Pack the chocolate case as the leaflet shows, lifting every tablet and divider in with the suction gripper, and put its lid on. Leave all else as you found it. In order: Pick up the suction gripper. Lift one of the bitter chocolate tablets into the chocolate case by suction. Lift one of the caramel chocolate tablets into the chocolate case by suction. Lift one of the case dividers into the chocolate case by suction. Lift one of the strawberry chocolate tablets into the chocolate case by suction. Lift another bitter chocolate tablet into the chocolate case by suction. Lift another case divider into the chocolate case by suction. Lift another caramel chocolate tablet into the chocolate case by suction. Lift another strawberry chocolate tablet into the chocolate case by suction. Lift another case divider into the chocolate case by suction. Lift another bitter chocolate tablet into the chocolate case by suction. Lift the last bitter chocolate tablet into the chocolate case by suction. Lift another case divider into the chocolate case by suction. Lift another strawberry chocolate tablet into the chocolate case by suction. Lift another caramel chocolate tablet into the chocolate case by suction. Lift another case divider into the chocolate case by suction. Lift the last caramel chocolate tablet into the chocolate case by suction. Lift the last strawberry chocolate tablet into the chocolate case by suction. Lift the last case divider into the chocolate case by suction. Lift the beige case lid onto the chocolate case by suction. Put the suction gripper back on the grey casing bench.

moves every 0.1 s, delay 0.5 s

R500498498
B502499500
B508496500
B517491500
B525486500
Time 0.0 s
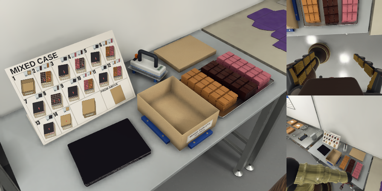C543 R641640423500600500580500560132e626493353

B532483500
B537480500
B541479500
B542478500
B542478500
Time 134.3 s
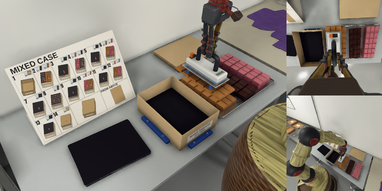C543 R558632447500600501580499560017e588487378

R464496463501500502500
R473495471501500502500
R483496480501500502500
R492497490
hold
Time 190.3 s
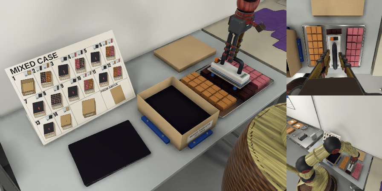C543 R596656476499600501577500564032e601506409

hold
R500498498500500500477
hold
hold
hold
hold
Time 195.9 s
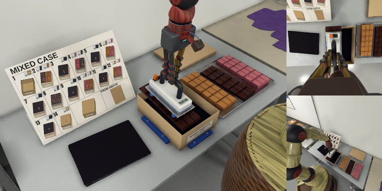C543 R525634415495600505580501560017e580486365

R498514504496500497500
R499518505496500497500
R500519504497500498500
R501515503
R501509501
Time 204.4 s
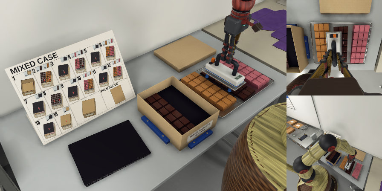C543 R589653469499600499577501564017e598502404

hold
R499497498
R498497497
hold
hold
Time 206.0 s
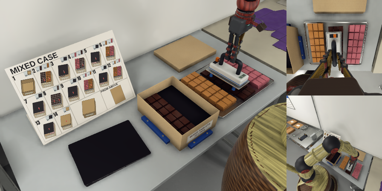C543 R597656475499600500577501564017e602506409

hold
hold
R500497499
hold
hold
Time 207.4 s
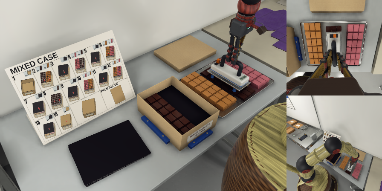C543 R597658475500600500577500564017e602507410

hold
hold
hold
hold
R497499501
R488501511503500502500
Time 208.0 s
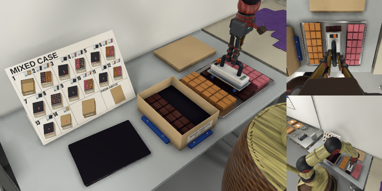C543 R597658476500600500577500564021e602507410

R478503521506500504500
R473506527507500506500
R472508526507500506500
R476509517505500504500
R481508506503500502500
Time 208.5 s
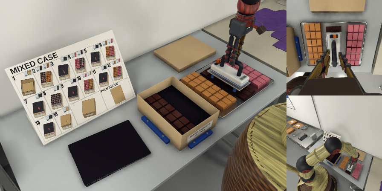C543 R596658476500600500577500564032e601507410

R489508500
R495507497501500501500
R497505496
R495502495
R493501493
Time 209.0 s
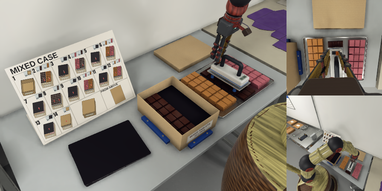C543 R583663488492599510577500564032e597513415

R493500493
R496496496
R501492499
R510489504
R519489505
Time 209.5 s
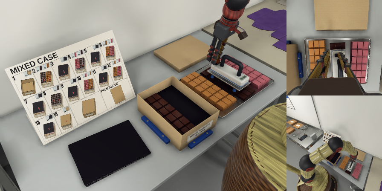C543 R580665487492599511577500563032e595513416

R524490497498500499500
R526490484496500496500
R525491474494500495500
R523491471494500494500
R518493475494500495500
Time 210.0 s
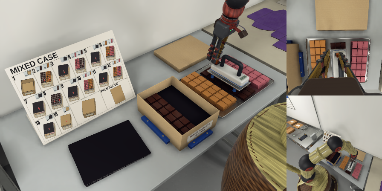C543 R583662487491599511577500564032e597512415

R512495483496500496500
R506497491
R502498496499500499500
hold
hold
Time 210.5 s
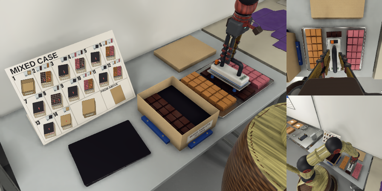C543 R594659478497600503577500564032e601508411

R500498499500500500477
hold
hold
hold
hold
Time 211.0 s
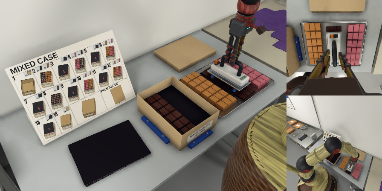C543 R596658476500600500577500564032e601507410

hold
R499498498
hold
hold
R499492498
R499483498
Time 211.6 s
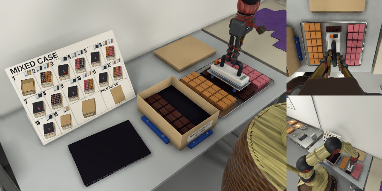C543 R597658476500600500577500564018e601507410

R495470496
R488459489
R476457479
R465464471
R459475466500501500500
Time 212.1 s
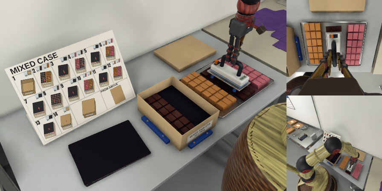C543 R596658475500600499577500564017e601506409

R457481465
R458483465500501501500
R459482463500501501500
R459482462501501502500
R459481462501501502500
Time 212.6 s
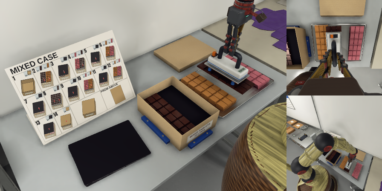C543 R586641467500600501577500563017e596494394

R459481462501501502500
R459482462501501501500
R460486464501501502500
R462491466501501502500
R472498473501501502500
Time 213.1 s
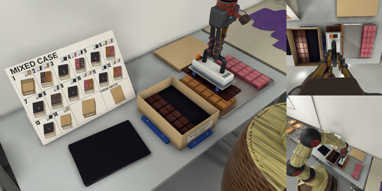C543 R565634449499600502579499562017e591487378

R483504482501500502500
R494506491
R500503498500500501500
R501499501
hold
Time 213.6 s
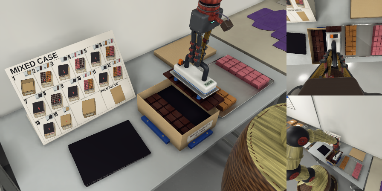C543 R545628430497600505580499560017e588484366

hold
hold
hold
hold
hold
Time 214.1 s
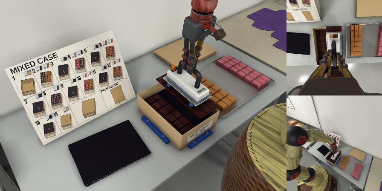C543 R542631427496600506580500560017e587485367

R503497501
hold
hold
R502496500
hold
hold
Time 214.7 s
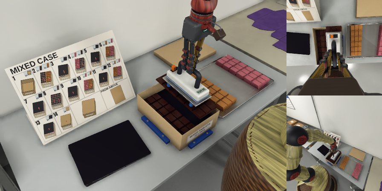C543 R541631427496600505580500560017e587485367

hold
R501501500
R501505500
R503507500
R504505500
R507503498
R508502497
R505503499499500499500
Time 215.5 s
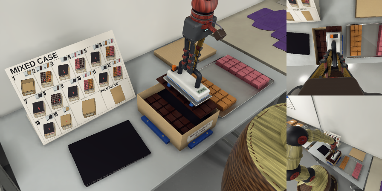C543 R542633428496600506580500560017e586486368

R500507503497500498500
R498514505496500497500
R498519504496500497500
R498519503498500498500
R499515501499500499500
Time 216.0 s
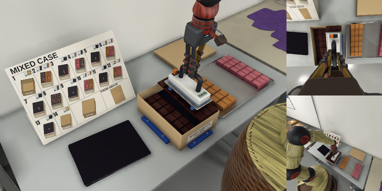C543 R544637427495600506580500560017e586487370

R500510500
R501504499
R501500500
hold
hold
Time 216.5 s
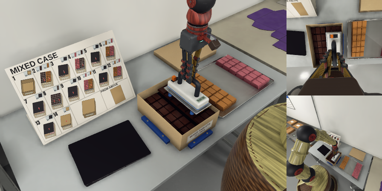C543 R542645429500600500580500560017e579491378

R501497500
hold
hold
hold
hold
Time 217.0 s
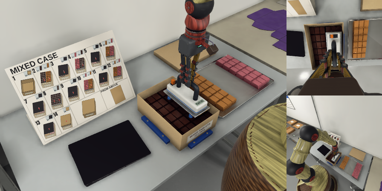C543 R542648429500600500580500560017e578493381

hold
hold
hold
R502498499500500500515
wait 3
R501499500
R501499500
R499500503
R491505513
R483511525
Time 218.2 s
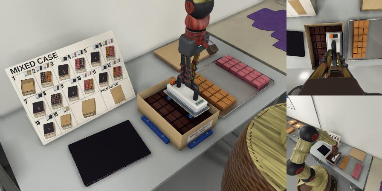C543 R542648429500600500580500560021e578493380

R477516533
R477517534
R483514527501500500500
R490509519
R499503510
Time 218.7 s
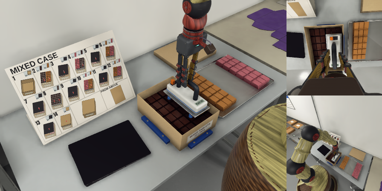C543 R538650434500600500580500560032e574497385

R506500507
R509499505
R507499504
R502498500
R498496494
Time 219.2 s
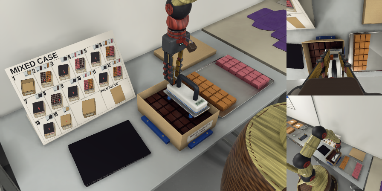C543 R530657447501600500580500560032e567505395

R499493486
R505490479
R515484470
R524481464
R527481464
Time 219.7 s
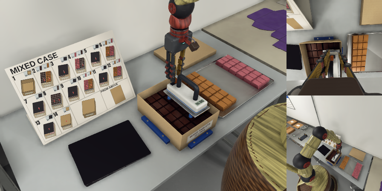C543 R532657448500600500580500560032e568504395

R523485471
R513491485
R505496496
R501499501
hold
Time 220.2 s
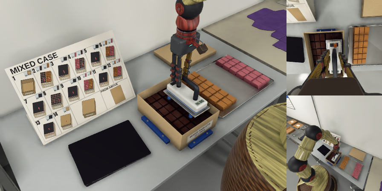C543 R539650433500600501580500560032e575496383

hold
hold
hold
R502498499
R501498499
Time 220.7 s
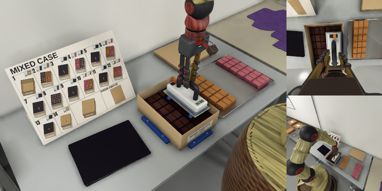C543 R542648429500600500580500560032e578493380

hold
hold
hold
R502498500500500500477
hold
hold
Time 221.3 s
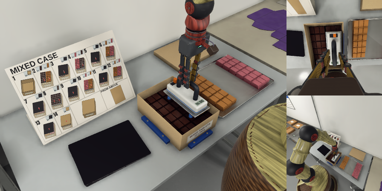C543 R542648429500600500580500560032e578493380

hold
hold
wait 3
R501499499
hold
R501497499
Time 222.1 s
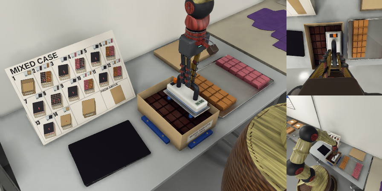C543 R542648429500600500580500560018e578493380

R501488499
R499477497
R490464491500499501500
R481459481500497500500
R469467472500490500500
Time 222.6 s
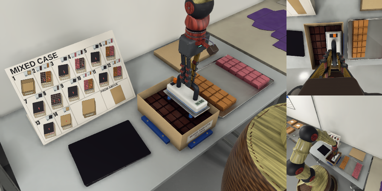C543 R542648429500600500580500560017e578493380

R461480466500482500500
R458492464499475501500
R459496466499470501500
R461499467499467501500
R462499467500467501500
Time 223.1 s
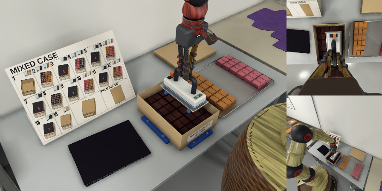C543 R537635424501600500578499562017e581488372

R461500468500467501500
R460501469499467501500
R458503470499467501500
R457504472499467501500
R456507475500467501500
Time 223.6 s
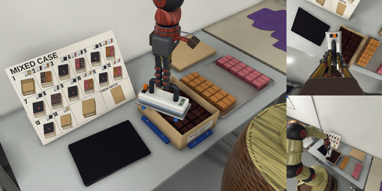C543 R516633407501600500541500591017e575487364

R455511479500468501500
R454517483499472501500
R454523488499478501500
R461530492500487501500
R471534495
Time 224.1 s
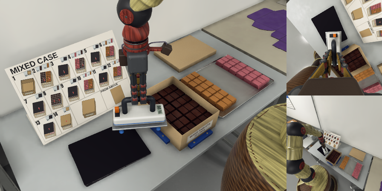C543 R493636390501600500480500598017e560492361

R485529496500498501500
R494519498
R500508499
hold
hold
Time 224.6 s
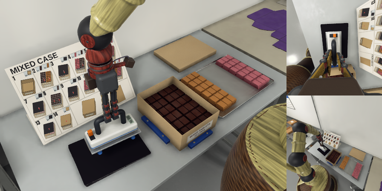C543 R473647385501600500450500587017e544501362

hold
hold
hold
hold
R501497501
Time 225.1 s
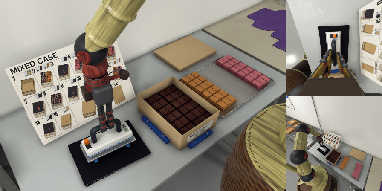C543 R470655384500600500450500586017e538508363

hold
hold
hold
R501502500500501501500
R501507500500502501500
R502509501
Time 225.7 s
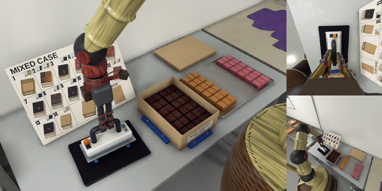C543 R470656384500600500449500586017e537508363

R501505501
R501501500500500500500
R502499499
hold
hold
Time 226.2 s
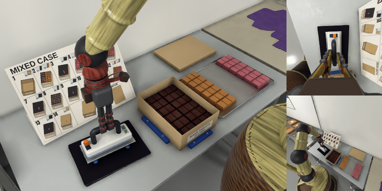C543 R469658384500600500451500587017e536509363

hold
R501497500500500500500
hold
hold
hold
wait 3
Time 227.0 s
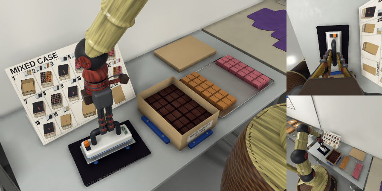C543 R469659384500600500451500587017e535510363

hold
R502498500500500500515
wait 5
R498499497499500501500
R486501490498500503500
R474504483496500506500
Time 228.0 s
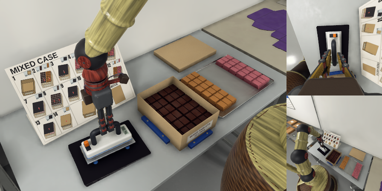C543 R469659384500600500451500587026e535510363

R468507478496500508500
R469508477496500508500
R479508479497500506500
R490508483498500504500
R499508489
